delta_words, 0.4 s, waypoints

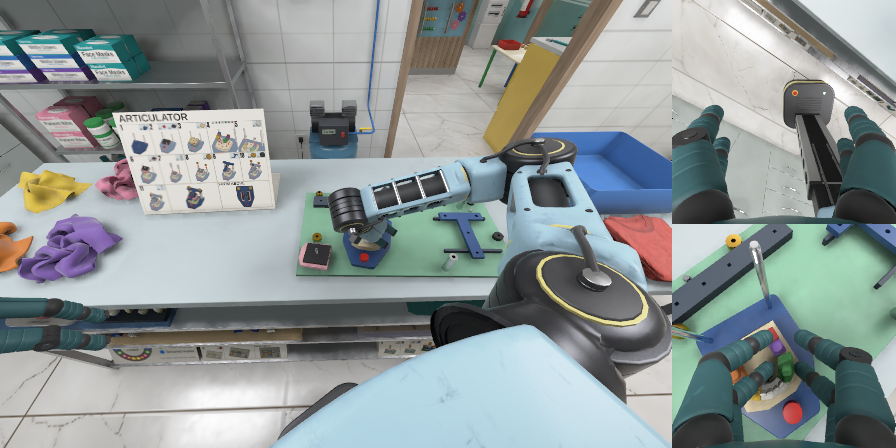R 113 498 395, 41 81 42, 73 -1 -69, 19, tips 19 -18 131, 19 18 131, -19 18 131, -19 -18 131. L -344 299 52, 0 100 0, 84 0 55, 112, tips 19 66 131, 19 -66 131, -19 -66 131, -19 66 131. Base. Head -33 50. Camera 574, 0 76 65, 100 0 0

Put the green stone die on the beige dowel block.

R up 7 near 2 tipaway 2 ccw 1 tipright 1 open 1t500500500i500500500m500500500r500500501 L right 0 B500500500
